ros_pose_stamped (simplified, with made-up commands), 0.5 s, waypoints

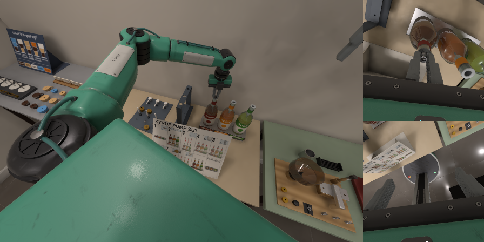R 485 -126 710, 0 0 -100, 0 -100 0, 110. L 677 199 313, 0 -1 -100, 51 -86 1, 12. Base. Head 35 54. Camera 116 42 832, 47 33 -82, 57 -82 0
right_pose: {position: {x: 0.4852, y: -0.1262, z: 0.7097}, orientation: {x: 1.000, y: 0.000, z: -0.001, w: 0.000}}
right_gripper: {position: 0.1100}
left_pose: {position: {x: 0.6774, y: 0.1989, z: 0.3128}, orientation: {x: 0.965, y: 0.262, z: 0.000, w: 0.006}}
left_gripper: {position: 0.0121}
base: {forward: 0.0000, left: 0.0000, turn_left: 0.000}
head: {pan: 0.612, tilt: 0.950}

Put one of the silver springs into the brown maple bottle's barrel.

right_pose: {position: {x: 0.4854, y: -0.1261, z: 0.7098}, orientation: {x: 1.000, y: 0.000, z: -0.001, w: 0.000}}
left_pose: {position: {x: 0.6769, y: 0.1994, z: 0.3084}, orientation: {x: 0.965, y: 0.262, z: 0.000, w: 0.006}}
left_gripper: {position: 0.0301}
